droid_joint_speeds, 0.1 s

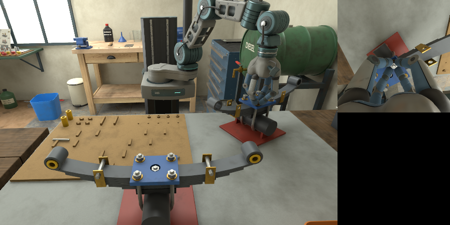R joints -65 36 30 75 0 74 172, 521 371 167, 0 0 -100, -79 -62 0, 13, tips 0 -16 157, 17 0 157, 0 16 156, -16 0 156. Torso joints 591. Base. Camera 1216 35 487, -89 1 -46, 2 100 -2

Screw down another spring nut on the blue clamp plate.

[0.01, -0.01, 0.01, 0.00, 0.01, 0.00, -0.03, 1.00, 0.000, -0.022, 0.010, 0.027, -0.005, 0.011, 0.000, 0.031, 0.016, -0.022, -0.005, 0.011, 0.000, 0.000, 0.000, 0.00]
